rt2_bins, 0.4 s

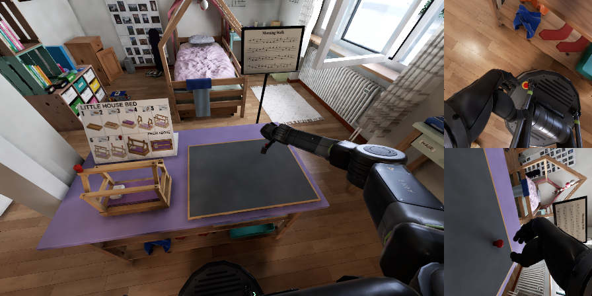R 673 -355 839, 31 -44 -84, 88 46 9, 25, tips 12 23 124, 21 62 125, 4 64 124, -12 74 121, -28 75 109. L 69 258 510, -6 -76 -65, -42 -57 71, 60, tips 15 -9 124, 21 -84 126, 4 -84 125, -12 -85 122, -28 -87 109. Base. Head -8 46. Camera 74 -12 1439, 68 -10 -73, -14 -99 0

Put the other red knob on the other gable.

0 128 128 128 128 128 128 160 128 127 128 128 134 128 128 130 128 128 128 128 128 128 128 128 128 128 128 128 128 95 128 128 128 128 128 128 128 128 128 128 128 128 128 128 128 128 128 128 128 128
